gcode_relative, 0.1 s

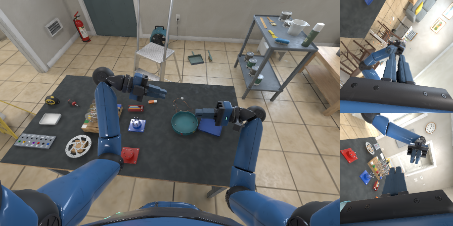R 471 -100 1146, 3 100 -4, 21 3 98, 2. L 519 45 1203, 0 -94 -35, 43 -31 85, 9. Base. Camera 104 3 1642, 59 2 -81, 4 -100 0

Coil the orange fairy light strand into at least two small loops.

T1 G91 G1 X0.0 Y0.0 Z0.0 A0.0 B0.0 C0.0 S0.0
T2 G91 G1 X0.0 Y0.0 Z0.0 A0.0 B0.0 C0.0 S9.6
